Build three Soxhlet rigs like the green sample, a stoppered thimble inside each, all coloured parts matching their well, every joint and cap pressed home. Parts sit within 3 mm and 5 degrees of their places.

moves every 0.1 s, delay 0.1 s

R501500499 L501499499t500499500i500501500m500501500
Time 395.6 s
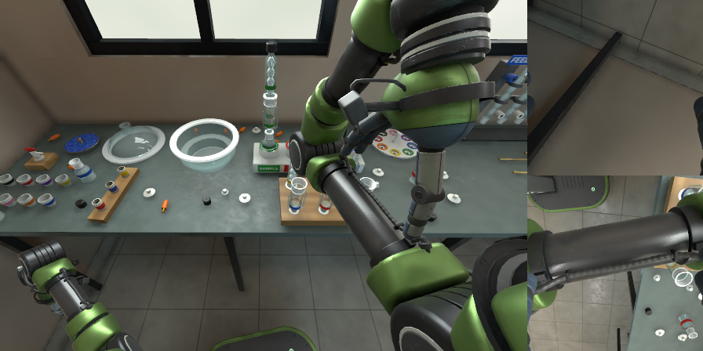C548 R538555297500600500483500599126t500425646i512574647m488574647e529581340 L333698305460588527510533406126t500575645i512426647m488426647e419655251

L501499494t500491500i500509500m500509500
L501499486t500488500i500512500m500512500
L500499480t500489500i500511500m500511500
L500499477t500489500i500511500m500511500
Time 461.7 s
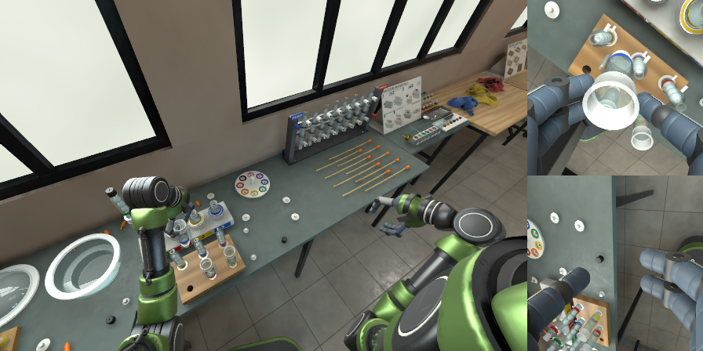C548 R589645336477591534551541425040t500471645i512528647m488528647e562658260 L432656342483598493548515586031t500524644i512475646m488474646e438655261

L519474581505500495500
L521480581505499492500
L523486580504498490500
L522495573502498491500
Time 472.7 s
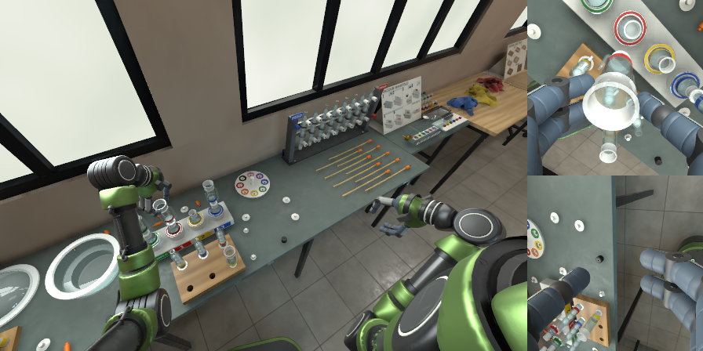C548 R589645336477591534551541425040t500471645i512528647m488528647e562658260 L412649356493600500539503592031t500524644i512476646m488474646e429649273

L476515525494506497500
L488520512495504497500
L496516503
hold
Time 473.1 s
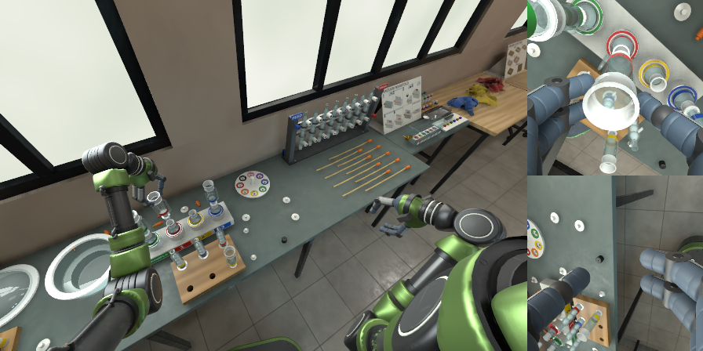C548 R589645335477591534551541425040t500471645i512528647m488528647e562658260 L404653364496600493545508589031t500524644i512476646m488474646e423642283

hold
R500500499 L500500499
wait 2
L500500499
L500502499
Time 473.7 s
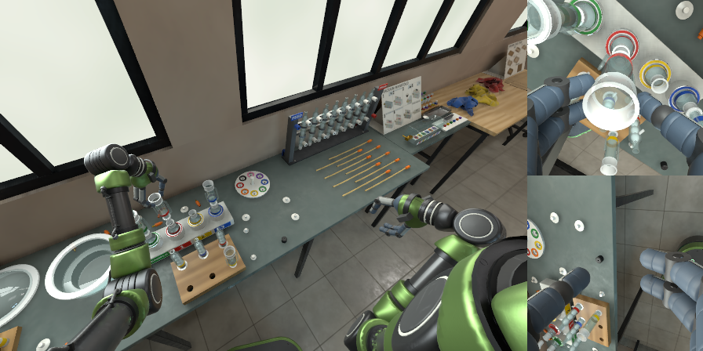C548 R589646335477591534551541425040t500471645i512528647m488528647e562658260 L404655365497600493546508589031t500524644i512476646m488474646e423642283

L500504499499500501500
L501505499
L501506500t500468485i500530488m500530488
L501506500
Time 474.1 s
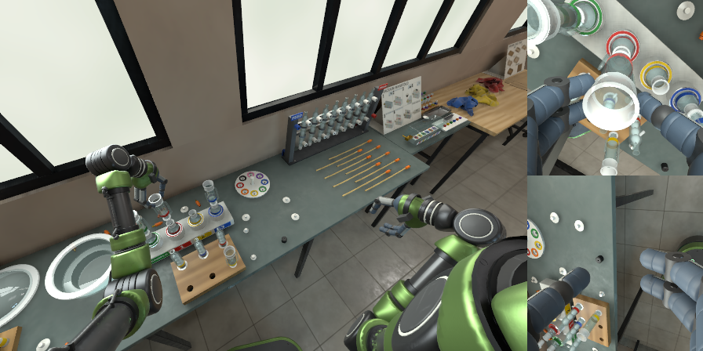C548 R589646335477591534551541425040t500471645i512528647m488528647e562658260 L404656365496600493545509589031t500524644i512476646m488474646e423642283

L500506499
L500506499
L500506499
L500507499
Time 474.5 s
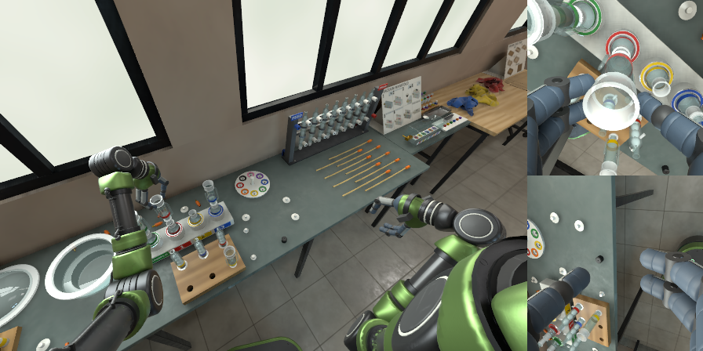C548 R589646335477591534551541425040t500471645i512528647m488528647e562658260 L404658365496600492545509589031t500524644i512476646m488475646e423643282

L500507499
L500507498
L500507498
L500507498
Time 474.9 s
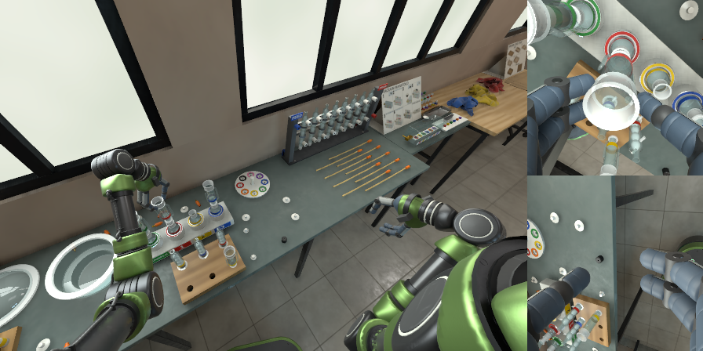C548 R589646335477591534551541425040t500471645i512528647m488528647e562658260 L404661365496600492545509589031t500524644i512476646m488475646e424643281

L499507499
L499507499
L500507499
L500507499
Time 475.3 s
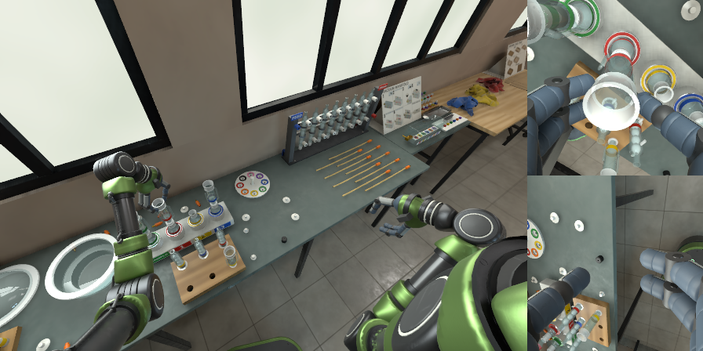C548 R589646335477591534551541425040t500471645i512528647m488528647e562658260 L404663365496600492545509589031t500524644i512476646m488475646e424644280

L500507499
L500507499
L500508499
L500510499
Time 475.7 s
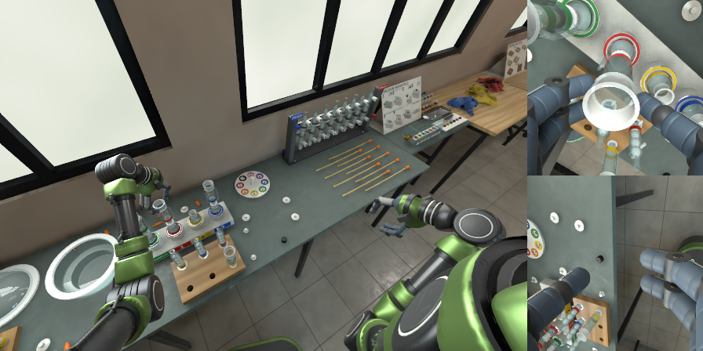C548 R589646335477591534551541425040t500471645i512528647m488528647e562658260 L404665365495600493545509589031t500524644i512476646m488475646e424644280

L500512499
L500515498
L500517498t500467483i500529488m500528489
L500518498
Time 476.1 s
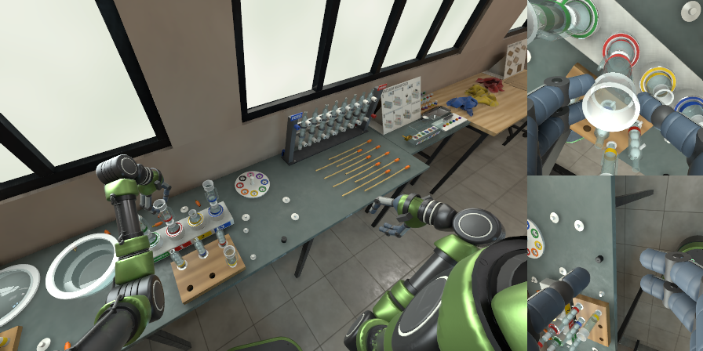C548 R589646336477591534551541425040t500471645i512528647m488528647e561658261 L404666366495600493545508589031t500523644i512476646m488475646e424644281

L499500500500500500500
L499500499
L499500499
L500501498500500499500
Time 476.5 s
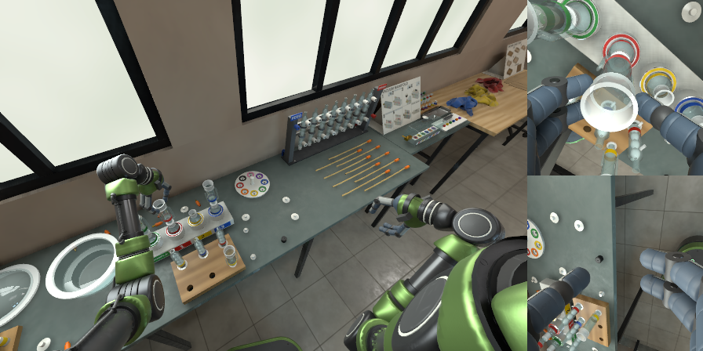C548 R589646336477591534551541425040t500471645i512528647m488528647e562658261 L404666366495600493545509589031t500522643i512474646m488473646e424644281

hold
hold
L500500497t500471487i500527491m500527492
Lt500486495i500513497m500512497
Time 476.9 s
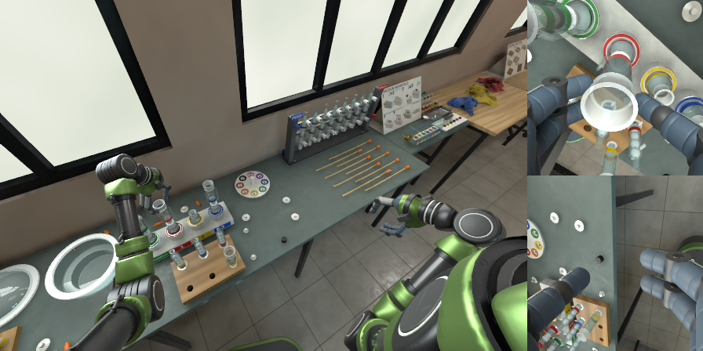C548 R589645336477591534551541425040t500471645i512528647m488528647e562658260 L404665365495600492545509589031t500522643i512475646m488473646e424644280

L500499498t500501500i500500501m500500501
L500498498t500502500i500499500m500499500
L500490498t500502500i500497500m500497500
L501481498t500502499i500496499m500496499
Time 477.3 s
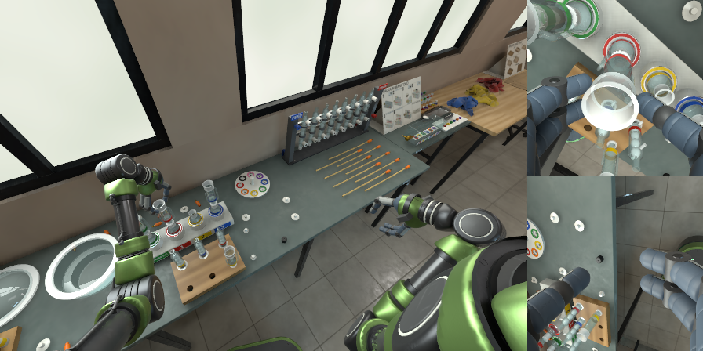C548 R589646335477591534551541425040t500471645i512528647m488528647e562658260 L404665365495600492545509589036t500525644i512473647m488472647e424644280

L504470497501500501500t500506501i500494500m500494500
L511466494502500502500t500507501m500496500
L526474488m500498500
L542487480501501501500t500504501i500499500
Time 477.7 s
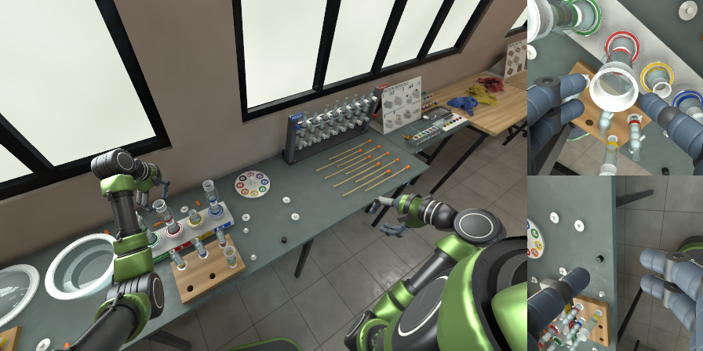C548 R589646335477591534551541425040t500471645i512528647m488528647e562658260 L405658364495600493545508589046t500530644i512468647m488467646e424643281

L558502472499502500500
L568513467498503500500
L573520464498504499500
L575524462498505499500
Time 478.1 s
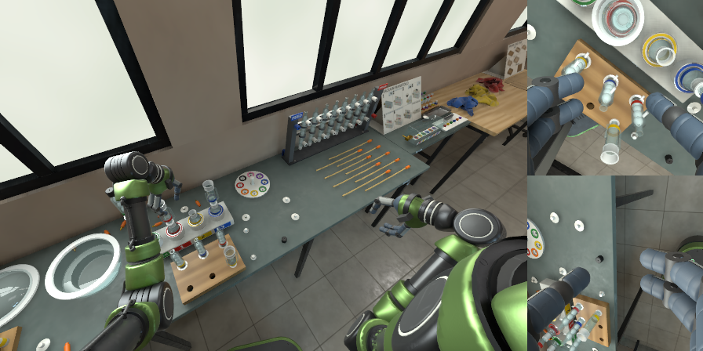C548 R589646335477591534551541425040t500471645i512528647m488528647e562658260 L420656357493600494546509588050t500534645i512467647m488467646e431648276

L574526461499506498500
L574528461499506497500
L572530461500506497500
L570532461501506497500
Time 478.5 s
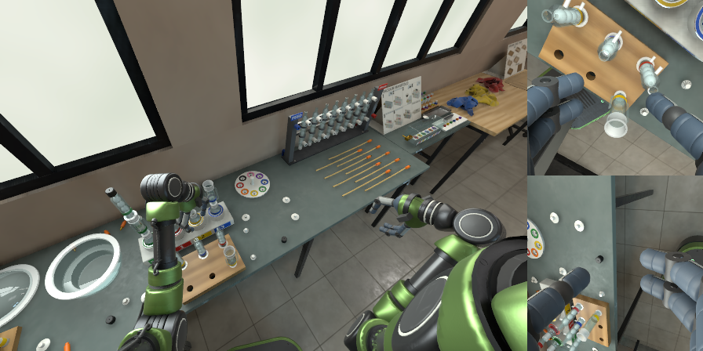C548 R589646335477591534551541425040t500471645i512528647m488528647e562658260 L444664346494600493552509585050t500534645i512467647m488467646e440654262

L560536465501505498500
L548539471500504498500
L530537481
L516532490
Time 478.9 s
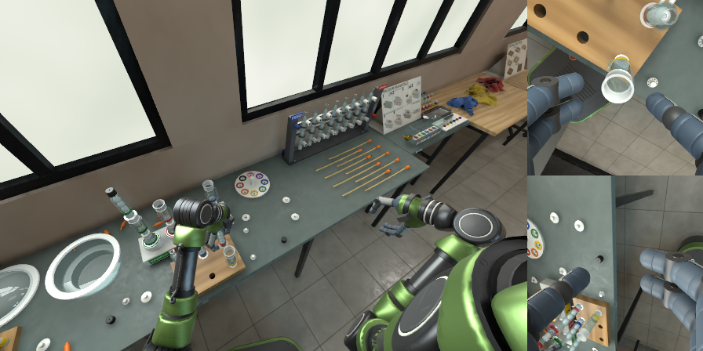C548 R589646336477591534551541425040t500471645i512528647m488528647e562658261 L464675335496600494557508582050t500534645i512467647m488467646e444658248

L505521495
L501511498500500500500
hold
hold
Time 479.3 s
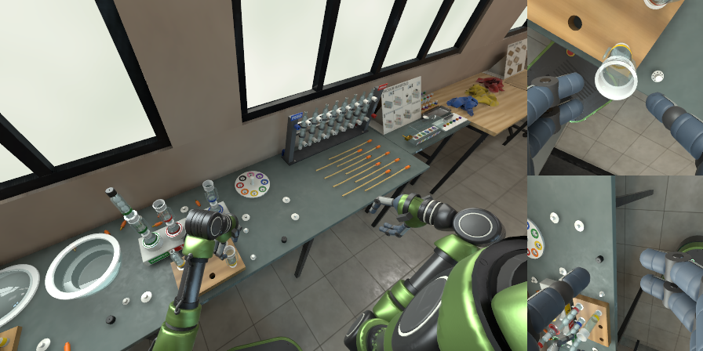C548 R589646336477591534551541425040t500471645i512528647m488528647e562658260 L468683332496600493557508581050t500534645i512467647m488466646e444659243

hold
L499510500
L498520501501499500500t500496500i500503500m500503500
L498528501t500500501i500501500m500500501
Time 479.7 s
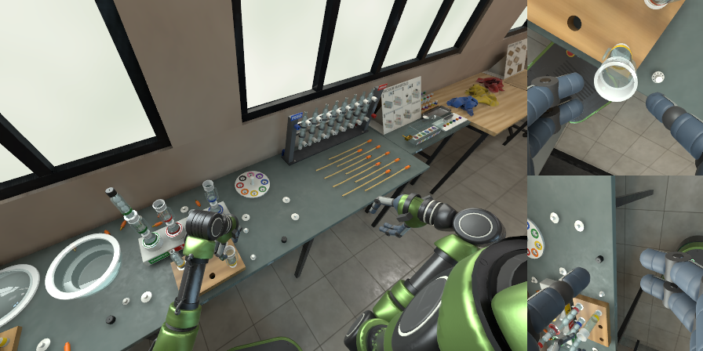C548 R589646336477591534551541425040t500471645i512528647m488528647e562658261 L468685332496600493557508581050t500534645i512467647m488467646e444659243

L498528500m500501500
L499520499t500501500
L499511499
hold
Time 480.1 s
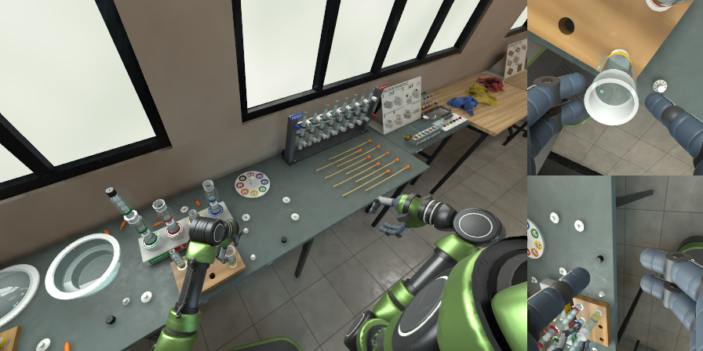C548 R589646336477591534551541425040t500471645i512528647m488528647e562658260 L468693333496600494557508582048t500534646i512468647m488468646e443659240

hold
hold
Lt500496500i500504500m500504500
Lt500495500i500505500
Lt500495500i500505500m500504500
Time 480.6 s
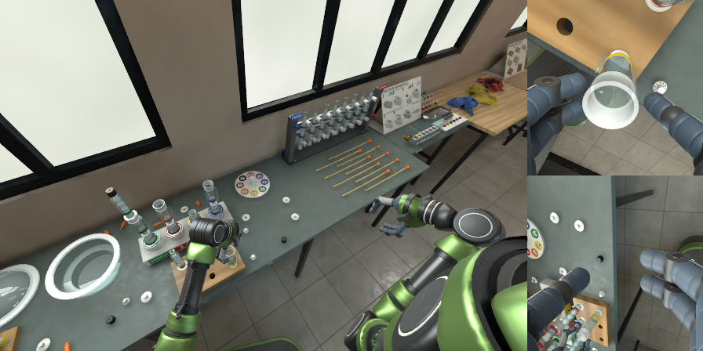C548 R589646336477591534551541425040t500471645i512528647m488528647e562658260 L468694333496600494557507582045t500532645i512470647m488469646e443659240

Lt500495500i500505500m500504500
Lt500495500i500505500m500504500
Lt500498500i500501500m500504500
Li500501500m500500501
Lt500486496i500511497m500510498
Lt500472488i500522492m500520493
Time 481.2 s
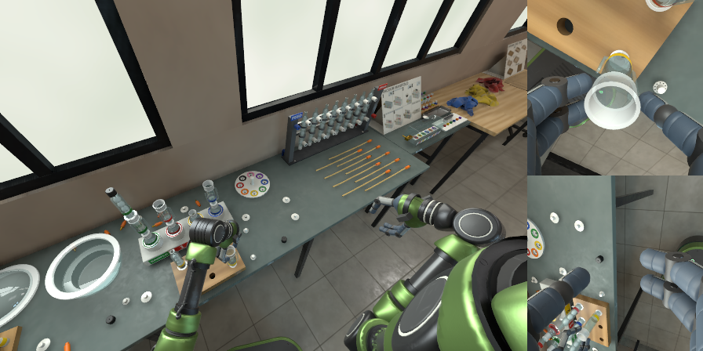C548 R589646336477591534551541425040t500471645i512528647m488528647e562658261 L468694333496600494557507582037t500527646i512473647m488473647e443659240

Lt500465482i500530488m500528489
L499498499m500528489
L499489499i500530488m500529488
L499478499t500468484
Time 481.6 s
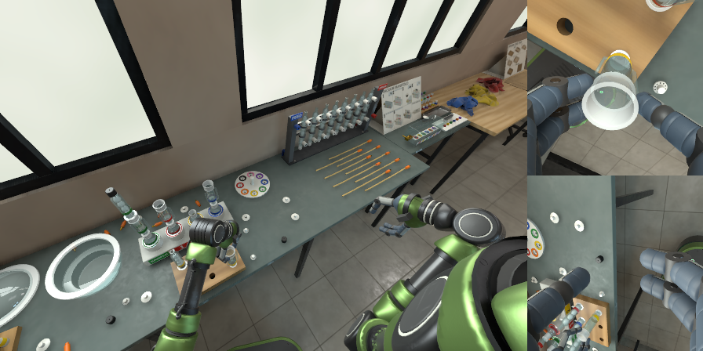C548 R589646336477591534551541425040t500471645i512528647m488528647e562658260 L468694333496600494557508582032t500523644i512475646m488474646e443659240

L499467500500501500500
L496458502499501500500
L486450510496501501500
L474443520493501502500
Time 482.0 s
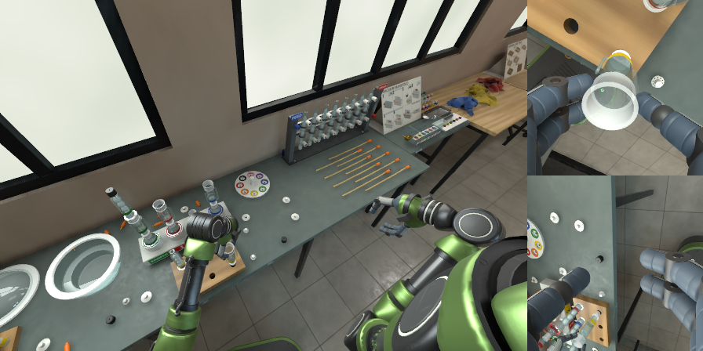C548 R589646336477591534551541425040t500471645i512528647m488528647e562658261 L468686333496600494557508582032t500523644i512475646m488474646e443659243

L461442529491501502500
L453443537491500502500
L448448543494500501500
L447452547499500500500
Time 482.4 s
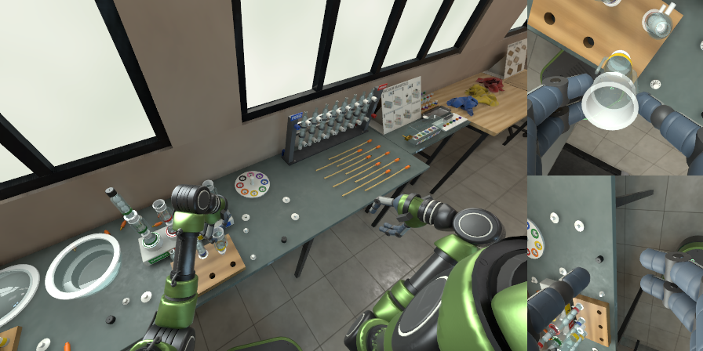C548 R589646336477591534551541425040t500471645i512528647m488528647e562658260 L458668341494599486558515580032t500523644i512475646m488474646e444655261

L447458551504500499500
L447463554508500499500
L447470555509501500500
L449477554509502500500
